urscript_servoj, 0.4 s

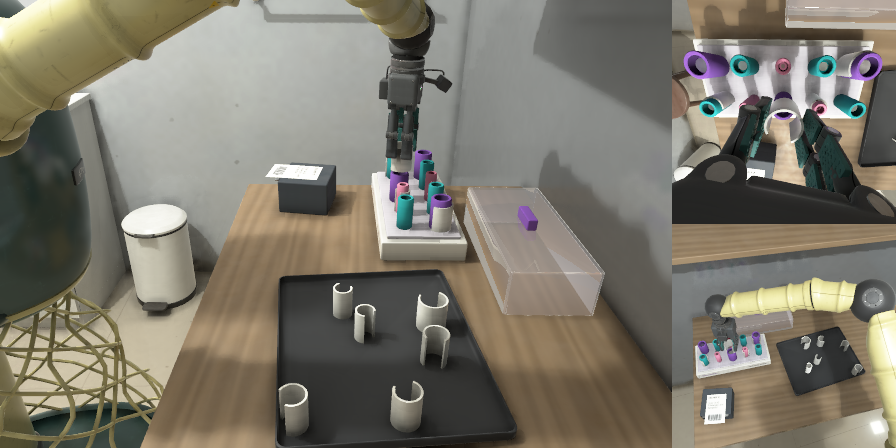R joints 121 11 56 85 125 70 -96, 791 81 171, -1 0 -100, -45 -90 0, 42. Torso joints 554. Base. Camera 489 -894 526, 15 87 -47, 99 -17 0
servoj([2.1076, 0.1947, 0.9837, 1.4783, 2.1864, 1.2189, -1.6707])
rq_move(159)
set_torso([0.554])
set_base([0.000, 0.000, 0.0000])

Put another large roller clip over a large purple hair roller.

servoj([2.1032, 0.1912, 0.9848, 1.4762, 2.1840, 1.2146, -1.6681])
rq_move(184)
set_base([0.000, 0.000, 0.0002])
